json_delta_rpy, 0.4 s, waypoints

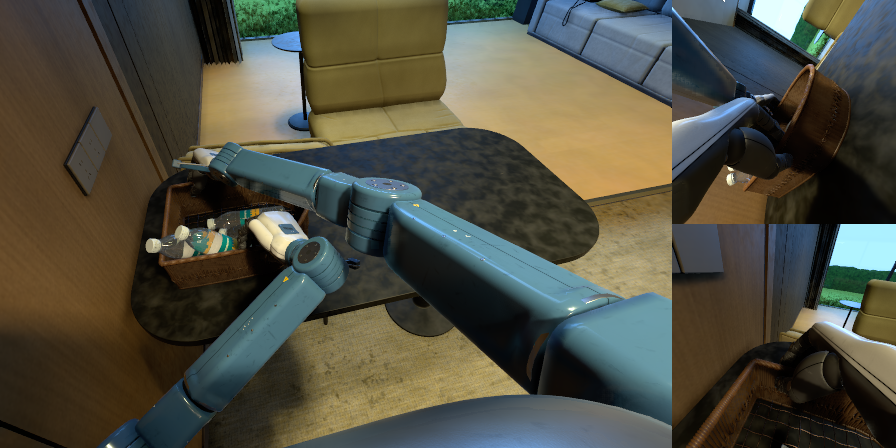R 1007 199 853, 15 50 -85, 98 0 17, 3, tips 21 60 175, 29 85 178, 5 83 178, -18 82 172, -39 83 155. L 711 18 854, 32 47 -82, -92 -7 -40, 5, tips 19 -58 176, 29 -82 179, 5 -87 178, -18 -94 172, -39 -82 155. Camera 137 -19 1516, 68 -17 -72, -25 -97 0

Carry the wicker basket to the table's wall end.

{"right": {"position": {"x": -0.9, "y": -0.8, "z": -2.1}, "rotation": {"roll": -0.3, "pitch": 0.3, "yaw": -0.3}, "grip": 0.07, "thumb": {"thumb_x": 0.9, "thumb_y": -3.9, "thumb_z": 0.1}, "index": {"index_x": 0.0, "index_y": 4.4, "index_z": -0.2}, "middle": {"middle_x": 0.1, "middle_y": 4.5, "middle_z": -0.3}, "ring": {"ring_x": 0.1, "ring_y": 4.9, "ring_z": -0.2}, "little": {"little_x": 0.2, "little_y": 5.0, "little_z": -0.1}}, "left": {"position": {"x": -2.3, "y": -2.4, "z": -6.2}, "rotation": {"roll": 0.2, "pitch": 0.4, "yaw": -0.4}, "grip": 0.09, "thumb": {"thumb_x": 1.4, "thumb_y": 5.3, "thumb_z": 0.2}, "index": {"index_x": 0.0, "index_y": -3.3, "index_z": -0.5}, "middle": {"middle_x": 0.0, "middle_y": -4.2, "middle_z": -0.3}, "ring": {"ring_x": 0.0, "ring_y": -3.9, "ring_z": -0.3}, "little": {"little_x": 0.0, "little_y": -6.0, "little_z": 0.0}}}
